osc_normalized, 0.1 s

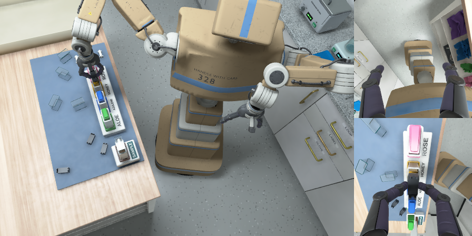R 68 -561 193, 0 0 -100, -44 90 0, 16, tips 0 -17 146, 0 16 146. L 270 85 310, 0 0 -100, 0 -100 0, 126, tips 0 75 146, 0 -74 147. Base. Camera 703 -227 1269, -40 5 -91, -9 99 10

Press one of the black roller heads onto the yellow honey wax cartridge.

[0.004, 0.001, -0.008, 0.000, 0.000, 0.000, 0.97, 0.000, 0.000, 0.000, 0.000, 0.000, 0.000, 0.000, 0.000, 0.000, 0.000, 0.000, 0.000, -1.00, 0.000, 0.000, 0.000, 0.000, 0.000, 0.000, 0.000, 0.000, 0.000]
